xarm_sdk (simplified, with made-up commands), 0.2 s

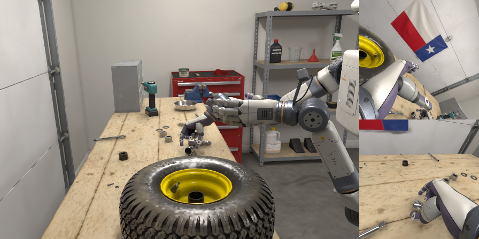R 697 -72 45, 18 46 -87, 94 -35 0, 35, tips 15 12 124, 15 82 126, 7 44 73, -10 40 65, -21 39 59. L 536 242 312, 59 -81 5, -81 -59 7, 96, tips 15 12 123, 21 -106 124, 4 -106 125, -13 -107 122, -28 -104 102. Base. Camera 564 1111 511, 14 -95 -29, -99 -14 -2
right.set_servo_cartesian([696.6, -72.2, 45.1, 179.8, -29.6, 69.5])
right.set_gripper_position(313)
right.move_thumb(15.3, 12.4, 124.1)
right.move_index(15.1, 81.5, 125.5)
right.move_middle(6.7, 43.9, 73.4)
right.move_ring(-10.0, 40.2, 65.4)
right.move_little(-21.4, 39.2, 59.0)
left.set_servo_cartesian([535.5, 241.7, 311.8, 58.9, -85.0, 67.2])
left.set_gripper_position(850)
left.move_thumb(15.0, 12.0, 123.1)
left.move_index(21.1, -105.7, 124.2)
left.move_middle(4.0, -106.2, 125.3)
left.move_ring(-12.6, -106.9, 121.5)
left.move_little(-28.2, -104.4, 102.2)
base.move(0.0, 0.0, 0.0)

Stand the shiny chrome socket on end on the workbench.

right.set_servo_cartesian([697.6, -74.1, 32.1, 179.8, -29.6, 71.0])
right.set_gripper_position(276)
right.move_thumb(15.4, 16.4, 124.1)
right.move_index(15.0, 77.5, 125.5)
right.move_middle(6.7, 43.9, 72.4)
right.move_ring(-9.9, 40.2, 64.4)
right.move_little(-21.4, 39.2, 58.0)
left.set_servo_cartesian([535.6, 241.5, 311.8, 59.0, -85.0, 67.1])
